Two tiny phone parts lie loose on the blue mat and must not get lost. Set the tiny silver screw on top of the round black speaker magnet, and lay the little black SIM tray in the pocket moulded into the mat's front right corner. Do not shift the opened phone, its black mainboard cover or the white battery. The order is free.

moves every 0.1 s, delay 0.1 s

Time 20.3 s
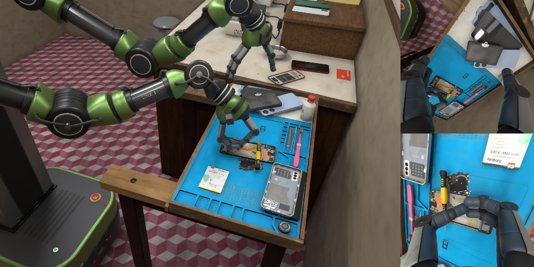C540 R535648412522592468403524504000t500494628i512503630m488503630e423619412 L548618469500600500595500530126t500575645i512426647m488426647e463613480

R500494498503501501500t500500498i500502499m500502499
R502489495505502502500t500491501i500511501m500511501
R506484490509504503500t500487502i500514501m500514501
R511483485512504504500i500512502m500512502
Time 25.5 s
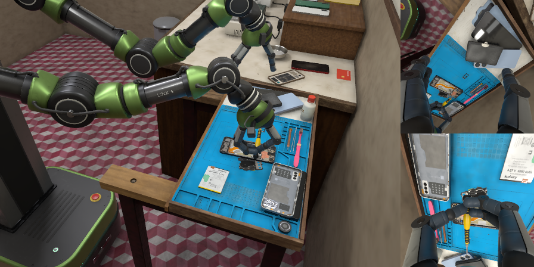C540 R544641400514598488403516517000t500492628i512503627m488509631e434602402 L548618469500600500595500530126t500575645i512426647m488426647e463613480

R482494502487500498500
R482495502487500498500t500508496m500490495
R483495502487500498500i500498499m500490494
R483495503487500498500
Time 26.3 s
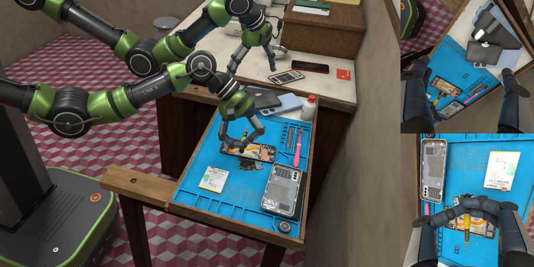C540 R534637401519591462404524511000t500492629i512502627m488509631e425617409 L548618469500600500595500530126t500575645i512426647m488426647e463613480

hold
hold
hold
hold
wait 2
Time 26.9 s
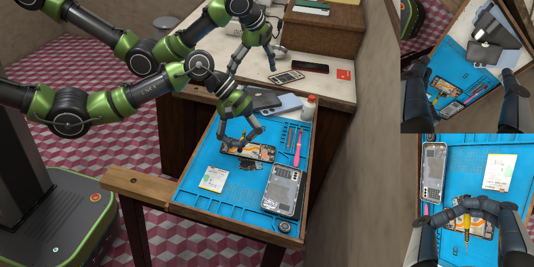C540 R534637401518590461404524511000t500492629i512502627m488509631e425617410 L548618469500600500595500530126t500575645i512426647m488426647e463613480

hold
R494500500501501501500
R489501500503502502500
R480503500506504504500
R473504500508505506500
R467506500510506507500
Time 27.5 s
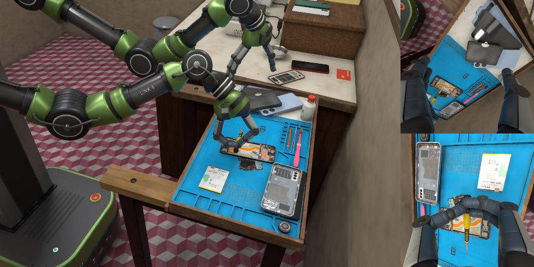C540 R530638402515592464403522514000t500492629i512502627m488509631e424618409 L548618469500600500595500530126t500575645i512426647m488426647e463613480

R464506500510507508500
R463506500511507509500
R462507500511507509500
R464508500511506509500
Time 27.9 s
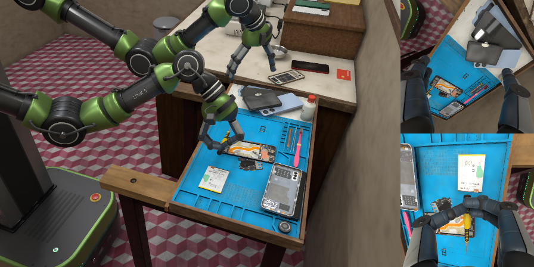C540 R518641402504597475403510523000t500492629i512502627m488509631e421624407 L548618469500600500595500530126t500575645i512426647m488426647e463613480

R466511500510506508500
R475516500508504506500
R484522500
R492523499
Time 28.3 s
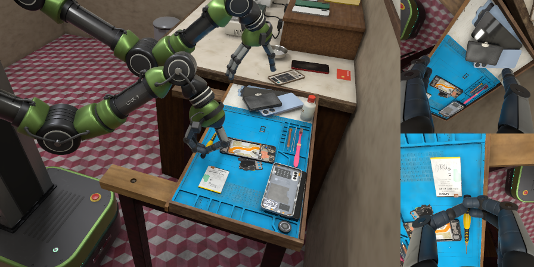C540 R510645403496599484404501528000t500492629i512502627m488509631e417628405 L548618469500600500595500530126t500575645i512426647m488426647e463613480

R496521499
R498517499
R498512499
R499508499
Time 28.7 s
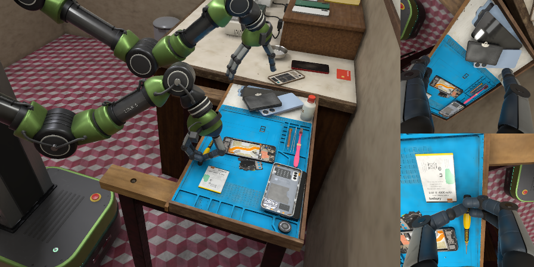C540 R509651402496599484404500529000t500492629i512502627m488509631e416630405 L548618469500600500595500530126t500575645i512426647m488426647e463613480

hold
R499501500
hold
hold
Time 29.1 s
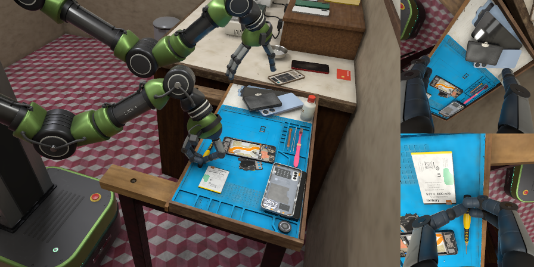C540 R509653402496599484404500529000t500492629i512502627m488509631e415630405 L548618469500600500595500530126t500575645i512426647m488426647e463613480

Rt500504498i500499500m500494497
Rt500501500i500499500m500499500
Rt500498500i500502500m500502500
Rt500497500i500503500m500503500
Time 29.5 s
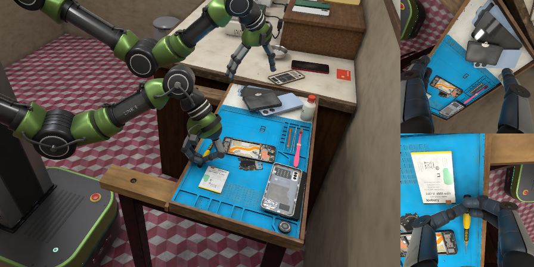C540 R509652403496599484404500529000t500492629i512502628m488509631e415630405 L548618469500600500595500530126t500575645i512426647m488426647e463613480

Rt500495500i500505500m500505500
Rt500492500i500511502m500506500
Ri500511502
Ri500509503
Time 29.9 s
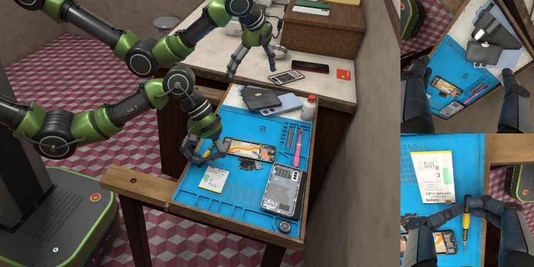C540 R509652403496599484404500529012t500484629i512511628m488515631e415630405 L548618469500600500595500530126t500575645i512426647m488426647e463613480

Ri500507502
Ri500505502
R499497499i500503501
R500491500501501500500i500500501
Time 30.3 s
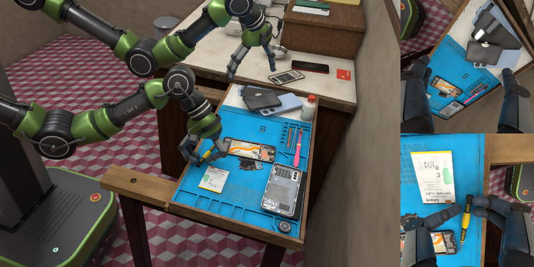C540 R509653403496599484404500529017t500483629i512517631m488516631e415631405 L548618469500600500595500530126t500575645i512426647m488426647e463613480

R501487503502502499500i500499500
R503488508505504498500
R504492512508505497500
R505495516510506497500
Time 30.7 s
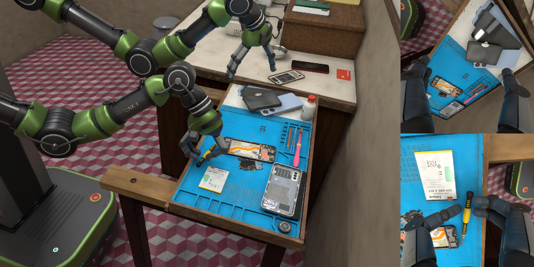C540 R510649404497599488405500532017t500483629i512517631m488516631e416629405 L548618469500600500595500530126t500575645i512426647m488426647e463613480

R505497516510506497500
R504497515509506497500
R503498511507505497500
R501498507
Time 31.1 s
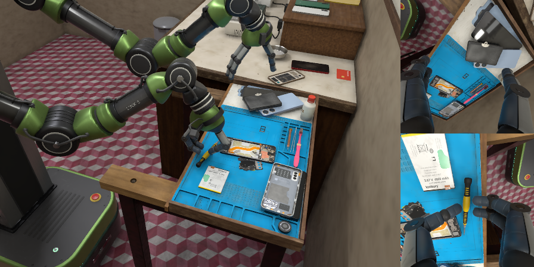C540 R511649409499600497407500537017t500483629i512517631m488516631e417628405 L548618469500600500595500530126t500575645i512426647m488426647e463613480

hold
hold
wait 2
R499500499500503500500
R499502499500505500500
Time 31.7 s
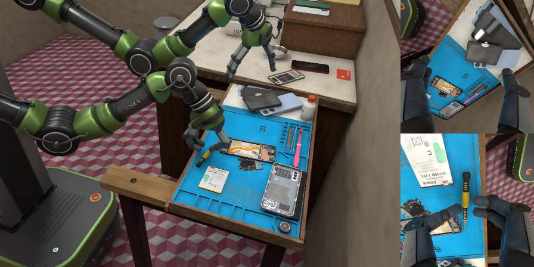C540 R512649410500600500408500539017t500483629i512517631m488516631e417628405 L548618469500600500595500530126t500575645i512426647m488426647e463613480

R498504499500509500500
R498506499500510500500
R498508499500509500500
R499511499500507500500
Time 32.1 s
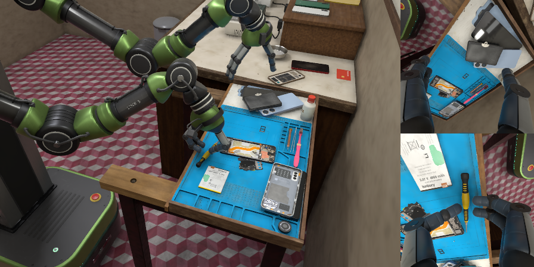C540 R512650410500600500412500547017t500483629i512517631m488516631e417628406 L548618469500600500595500530126t500575645i512426647m488426647e463613480

R499512499
R499511499
R499508499
hold
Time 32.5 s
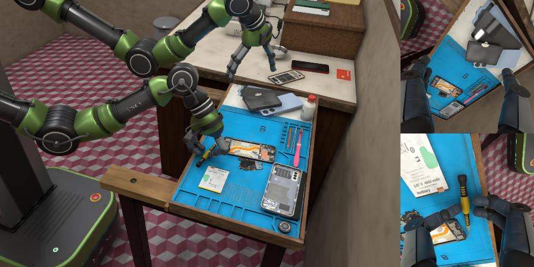C540 R512653410500600500414500551017t500483629i512517631m488516631e417629406 L548618469500600500595500530126t500575645i512426647m488426647e463613480

hold
hold
R499500499t500505500i500495500m500494499
R499499499
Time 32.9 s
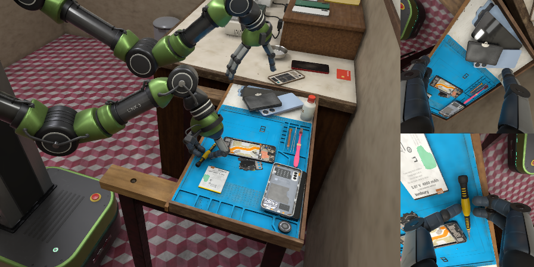C540 R512654410500600500414500551017t500483629i512517630m488516631e416629406 L548618469500600500595500530126t500575645i512426647m488426647e463613480

hold
R498499500t500499500i500500499m500500499
Rt500503497i500497498m500498498
R498499500t500507495i500495497m500495497
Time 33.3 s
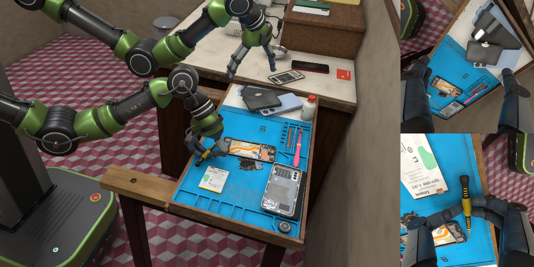C540 R512654410500600500414500551011t500485629i512514630m488513630e416629406 L548618469500600500595500530126t500575645i512426647m488426647e463613480

R499494500t500510494i500493497m500493497
R499487500
R500477500t500508496i500493497
R502470499498499500500m500493497
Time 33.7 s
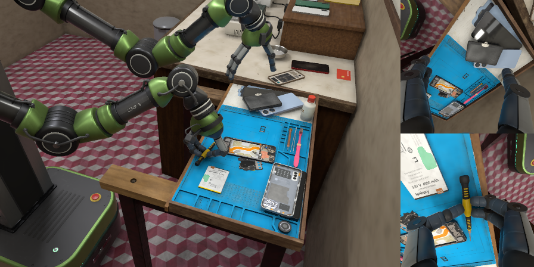C540 R512653410500600500414500551008t500488627i512513630m488512630e417628406 L548618469500600500595500530126t500575645i512426647m488426647e463613480

R510469499494495499500
R520472499489490498500
R532478499484484497500
R540484498480479495500
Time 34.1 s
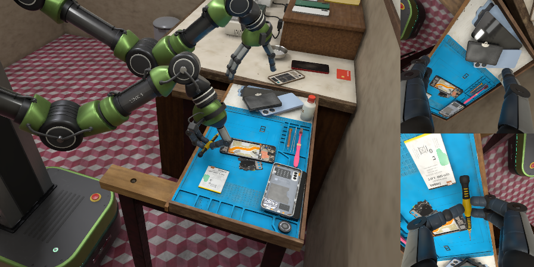C540 R515644410501600493411504546008t500488628i512513630m488512630e422622408 L548618469500600500595500530126t500575645i512426647m488426647e463613480

R544488498478476494500
R544492498478476492500
R539496499480478492500
R533501498484481492500
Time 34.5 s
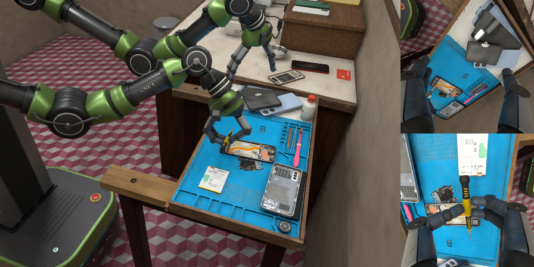C540 R527641409509596475404515524008t500488628i512513630m488512630e425617411 L548618469500600500595500530126t500575645i512426647m488426647e463613480

R521508499489486494500
R511513499
R504512499
hold
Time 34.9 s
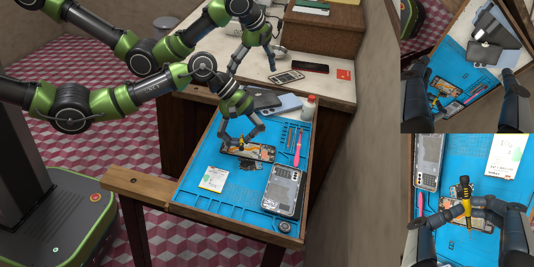C540 R536642408520591464403523505008t500488628i512513630m488512630e426615412 L548618469500600500595500530126t500575645i512426647m488426647e463613480

hold
hold
hold
hold
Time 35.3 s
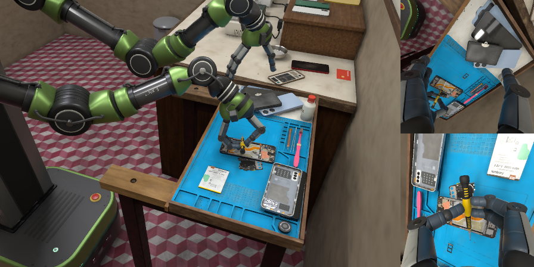C540 R537644408521591463403524503008t500488628i512513630m488512630e425616412 L548618469500600500595500530126t500575645i512426647m488426647e463613480

R496501503
R494504507
R494506510
R495507510t500507497i500492496m500492496
R497506508
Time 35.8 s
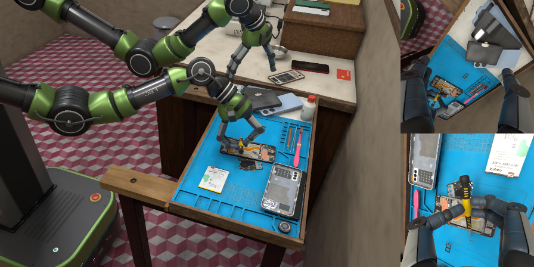C540 R536646410521591464403524504008t500488628i512513630m488512630e424617413 L548618469500600500595500530126t500575645i512426647m488426647e463613480

R498505506
R499503504
R499502502
hold
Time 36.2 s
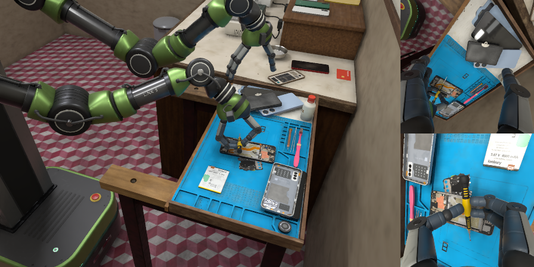C540 R536647412521591464403524504008t500487628i512512630m488511630e424618413 L548618469500600500595500530126t500575645i512426647m488426647e463613480

R499499500
R499494500
R499489500
R499484500
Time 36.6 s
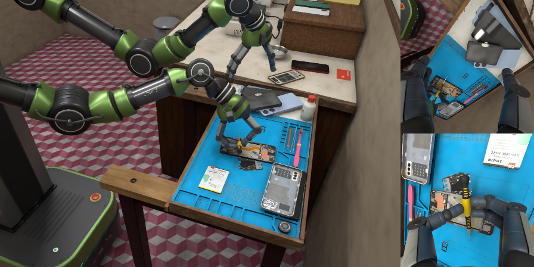C540 R536648413521591464403524504008t500487628i512512630m488511630e424617414 L548618469500600500595500530126t500575645i512426647m488426647e463613480

R498482500
R498486499
hold
R499496499
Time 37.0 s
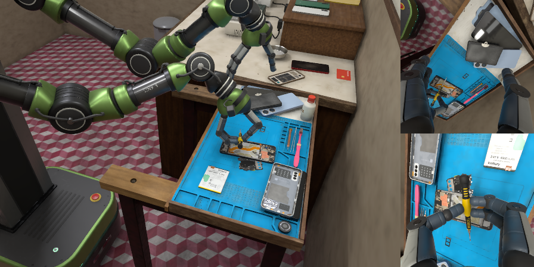C540 R536643413521591464403524504008t500487628i512512630m488511630e425616414 L548618469500600500595500530126t500575645i512426647m488426647e463613480

hold
hold
hold
hold
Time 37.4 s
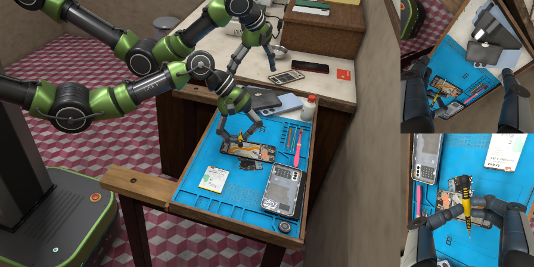C540 R536642413521591464403524504008t500487628i512512630m488511630e425616414 L548618469500600500595500530126t500575645i512426647m488426647e463613480

hold
hold
hold
hold
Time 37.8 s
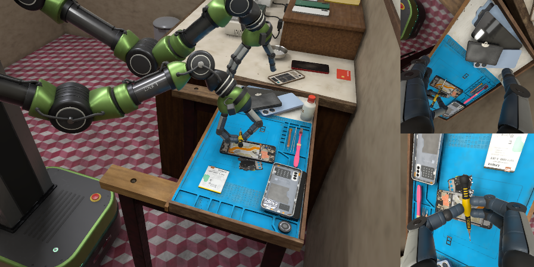C540 R536642413521591464403524504008t500487628i512512630m488511630e425616414 L548618469500600500595500530126t500575645i512426647m488426647e463613480

hold
R498492499
R499484497 L498499498
R500477486499501499500 L498500492498501500500
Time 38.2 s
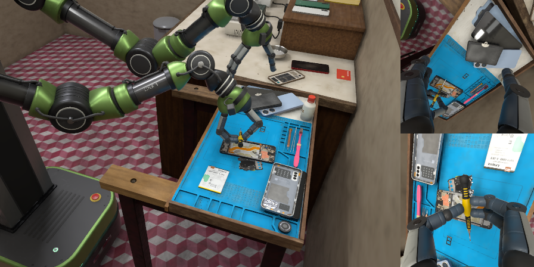C540 R536642413521591464403524504008t500487628i512512630m488511630e425616414 L548618469500600500595500530126t500575645i512426647m488426647e463613480

R502475472499503497500 L497501484496501500500
R504480452498504495500 L495503471493502499500
R506487436497505494500 L493505458491503499500
R508493426496506493500 L492507444487504499500
